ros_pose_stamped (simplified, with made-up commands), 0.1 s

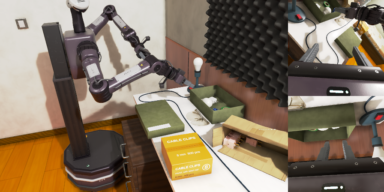R 585 -467 894, 80 -7 -59, 8 100 0, 34. L 451 -165 965, 20 -85 -49, -73 -46 50, 90. Camera 24 -1442 1388, 25 86 -45, 95 -31 -7
right_pose: {position: {x: 0.5846, y: -0.4667, z: 0.8938}, orientation: {x: 0.038, y: 0.891, z: -0.018, w: 0.451}}
right_gripper: {position: 0.0339}
left_pose: {position: {x: 0.4512, y: -0.1648, z: 0.9655}, orientation: {x: 0.807, y: -0.307, z: 0.284, w: 0.416}}
left_gripper: {position: 0.0900}

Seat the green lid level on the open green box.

right_pose: {position: {x: 0.6058, y: -0.4522, z: 0.8884}, orientation: {x: 0.039, y: 0.904, z: -0.017, w: 0.424}}
left_pose: {position: {x: 0.4472, y: -0.1774, z: 0.9578}, orientation: {x: 0.745, y: -0.373, z: 0.374, w: 0.408}}
